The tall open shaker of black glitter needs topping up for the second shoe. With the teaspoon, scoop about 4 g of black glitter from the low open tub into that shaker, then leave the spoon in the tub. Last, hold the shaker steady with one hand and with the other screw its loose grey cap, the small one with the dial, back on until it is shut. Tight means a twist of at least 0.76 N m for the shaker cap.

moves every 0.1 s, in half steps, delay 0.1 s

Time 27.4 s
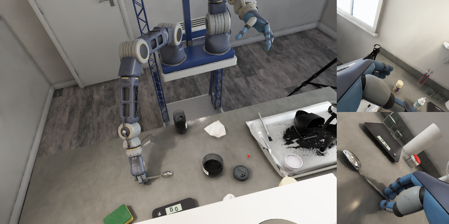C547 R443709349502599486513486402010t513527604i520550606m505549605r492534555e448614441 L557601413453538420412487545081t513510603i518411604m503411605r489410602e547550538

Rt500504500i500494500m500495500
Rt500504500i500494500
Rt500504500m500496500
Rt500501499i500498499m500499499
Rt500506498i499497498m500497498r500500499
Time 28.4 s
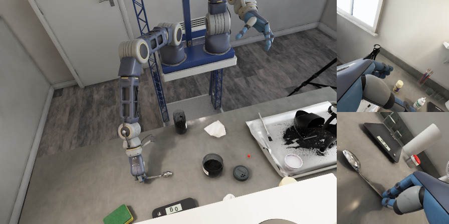C547 R443709349502599486513486402000t513532604i519539605m505542604r492534552e448614441 L557601413453538420412487545081t513510603i518411604m503411605r489410602e547550538

hold
R500498502t500503499m500499500
R500494502t500499500i501500500m500501500r500500501
R502488502t500497500i500502501m500503500
R504482503t500489501i500513502m500513501r500500503
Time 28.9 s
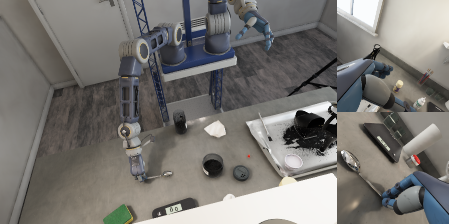C547 R443709349502599486513486402000t512532604i519539604m505542604r492534551e448613441 L557601413453538420412487545081t513510603i518411604m503411605r489410602e547550538

R512476504t500477501i502527502m500520501r500500503
R523476506502500500500t500481501m500523501r500500503e512478504
R535474507i500516499e514474504
R545476509502500500500i499510498e517472505
R551478512502500500500r500500501
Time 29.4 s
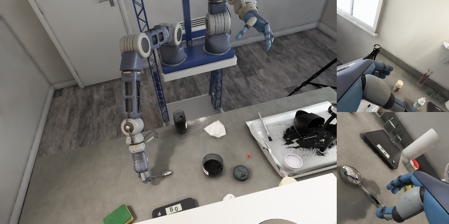C547 R449703350502599487513487402042t512511605i520564607m506567605r492534555e450608442 L557601413453538420412487545081t513510603i518411604m503411605r489410602e547550538

R553484512504500501500
R552490514504500501500
R552498514504500501500e489496508
R546506519506500501500e497498504
R536506516e556486490
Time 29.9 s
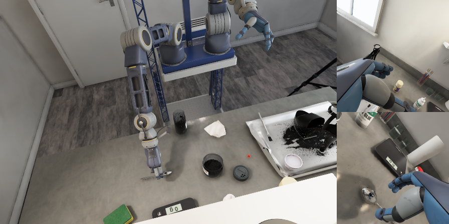C547 R463701354501600491513491401046t512510605i520568605m506568605r492534555e453603444 L557601413453538420412487545081t513510603i518411604m503411605r489410602e547551538

R523496508e577480488
R510490500e552488492
Re516496498
R498498502
hold
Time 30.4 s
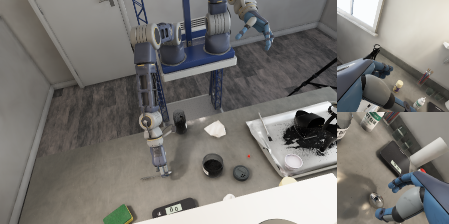C547 R466701354501600492513492401046t512510605i520568605m506568605r492534555e463600442 L557601413453538420412487545081t513510603i518411604m503411605r489410602e547551538

hold
R500504502t501503500i500499500m500499500
R500510502504498501500t501508499i500497500m500497500r500500499e497512493
R498520500506496501500t500502500i500499500m500499500r500499500e518520487
R498524500508494501500t500506500i500497500m500497500r500500499e541522482
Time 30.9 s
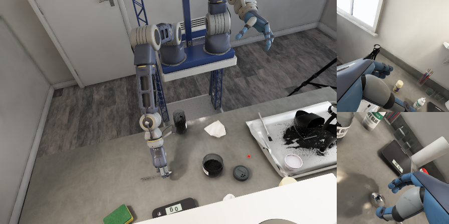C547 R466703354501600494514494401041t513514604i520567605m505567605r492534555e463601442 L557601413453538420412487545081t513510603i518411604m503411605r489410602e547550538

R502522500508494501500t500501500i500499500m500499500r500500501e537522483
R500516500t500506499i500497499m500497499r500500499e518518489
R500516502502500500500t500498500i500499500m500499500r500500501e503516492
R500512502
R500506502
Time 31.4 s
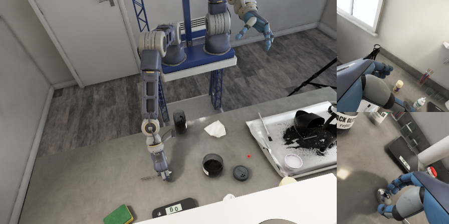C547 R466709354500600498517498401035t513517604i520564605m505564605r492534555e469606438 L557601413453538420412487545081t513510603i518411604m503411605r489410602e547551538

R500502502
hold
hold
Rt500505500i500495500m500495500
hold
Rt500505500i500495500
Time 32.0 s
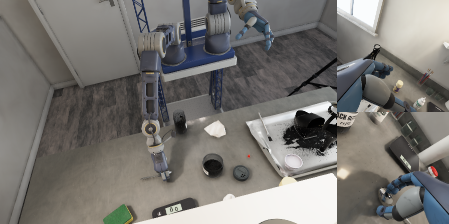C547 R466709354500600498517498401034t513516605i520563606m505562605r492534556e468607438 L557601413453538420412487545081t513510603i518411604m503411605r489410602e547551538

Rt500505500i500494500m500495500
Rt500504500i500495500m500496500
Rt500504500i500494500m500495500
Rt500505500i500494500m500495500
Rt500505500i500494500m500495500
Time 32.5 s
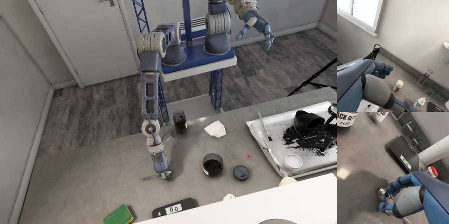C547 R466709354500600498517498401021t513522605i520555606m505556605r492534556e468607438 L557601413453538420412487545081t513510603i518411604m503411605r489410602e547551538

Rt500505500i500494500m500495500
Rt500505500i500494500m500495500
Rt500506500i500494500m500495500
Rt500506500i500493500m500495500
Rt500506499m500495500
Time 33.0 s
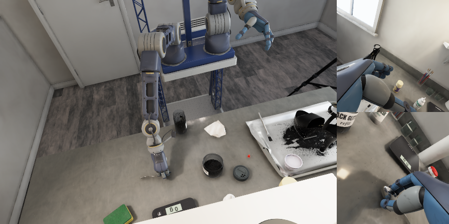C547 R466709354500600498517498401006t513529605i520546606m505548605r492534556e468607438 L557601413453538420412487545081t513510603i518411604m503411605r489410602e547551538

Rt500501499i500498499m500495500
Rt500505498i499497499m500499499
Rt501510497i499496498m499498498r500500498
Rt501514495i499495498m499497497
Rt501513496r500500497
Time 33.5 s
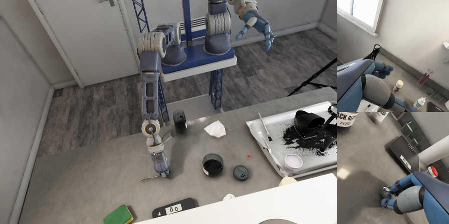C547 R466709354500600498517498401002t513530605i520543606m505546605r492534555e468607438 L557601413453538420412487545081t513510603i518411604m503411605r489410602e547551538

hold
Rr500500498
Rr500500498
R500498502498500500500
R500500500492500499500r500500498e459504506
R499500506488500498500e433502514
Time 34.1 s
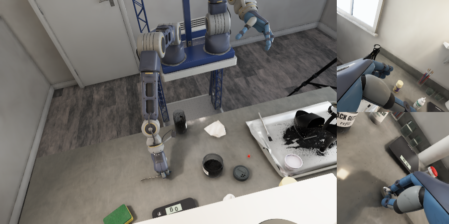C547 R466709354501600497517497402001t512531605i520543605m505546605r492534551e467607438 L557601413453538420412487545081t513510603i518411604m503411605r489410602e547551538

R502502512490498497500r500500498
R501498508488498498500e521494497
R501498504484500498500r500501498e546494493
R500496502482500497500
R497496504478500497500
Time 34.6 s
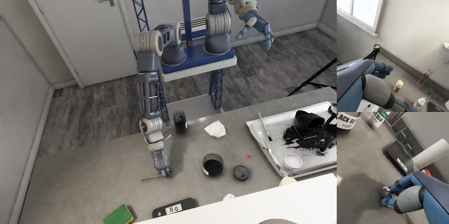C547 R466709354503599485517485403001t512531605i520543605m505546605r492534549e465606439 L557601413453538420412487545081t513510603i518411604m503411605r489410602e547551538

R497498506474500496500
R499496506472500496500r500501499
R499498506470500495500
R499498506470500495500
R499498506472500496500
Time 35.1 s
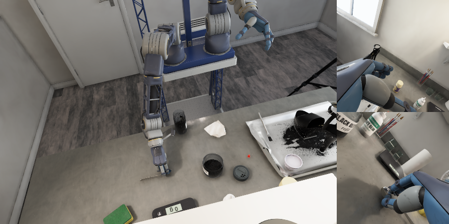C547 R466709355507592462516461409001t512531605i520543605m505546605r492536547e472608437 L557601413453538420412487545081t513510603i518411604m503411605r489410602e547551538

R499498506472500496500
R499500506472500496500e502528490
R499498506476500496500
R501498504482500497500
hold
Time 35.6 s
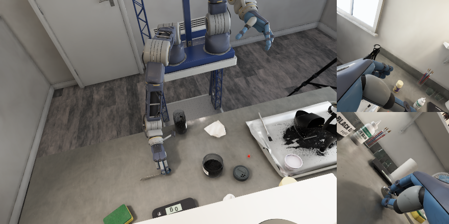C547 R466709355510580442514441421001t512531605i520543605m505546605r492536547e472614435 L557601413453538420412487545081t513510603i518411604m503411605r489410602e547551538

R500498502
hold
hold
Rt501509498i499496499
R500494502t500503499i500499499m500499499
R499492504t500499500i500501500m500501500
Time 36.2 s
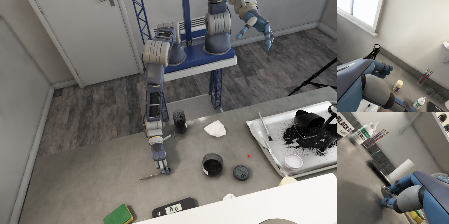C547 R466708355511579440514439422002t512531605i520543606m505546605r492536547e472615435 L557601413453538420412487545081t513510603i518411604m503411605r489410602e547551538

R499490508t500497500i500504500m500504500
R498492512t500495499i500505500m500506500
R498492516t500487499i500516499m500513500r500499504
R497492520t500490500i500514500m500510501
R497490522t500493500r500499504
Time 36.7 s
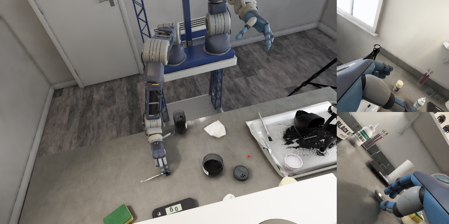C547 R465707358511579440514439422024t512521604i520556605m505557605r492535550e471612436 L557601413453538420412487545081t513510603i518411604m503411605r489410602e547551538

R494484523510500502500r500499505
R491474519520500503500i500501500
R482472509526500504500
R473478502530500505500
R466482495534500505500r500500501
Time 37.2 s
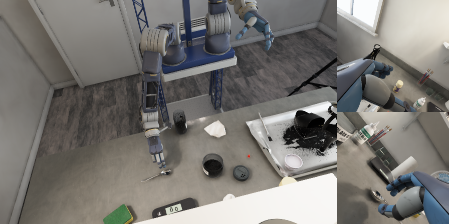C547 R461702362508589455515454413029t512518604i520560605m505559605r492534555e471602440 L557601413453538420412487545081t513510603i518411604m503411605r489410602e547551538

R463486490536498505500
R459490490534498505500
R457490487533500507500
R461490488531500507500e471502506
R463488488527500506500e495510495
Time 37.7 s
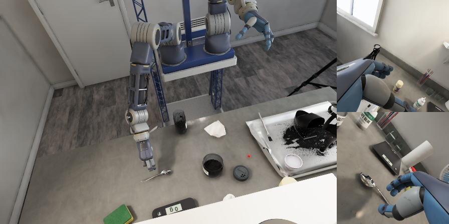C547 R451700359503599484518484403029t512518604i520560605m505559605r492534555e462599443 L557601413453538420412487545081t513510603i518411604m503411605r489410602e547551538

R467492491524500504500
R475494494520500503500
R482496497516500502500
hold
hold
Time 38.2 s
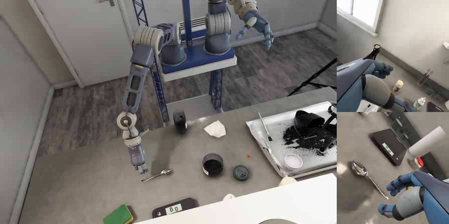C547 R445699357500600500518500402029t512518604i520560605m505559605r492534555e466603440 L557601413453538420412487545081t513510603i518411604m503411605r489410602e547550538

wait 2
Ri499501500
Rt500494502i498508502m500493495
Rt500483501i497519501m499481481
Rt501475499i495524499m500478465
Rt500477497i495521497m501484466
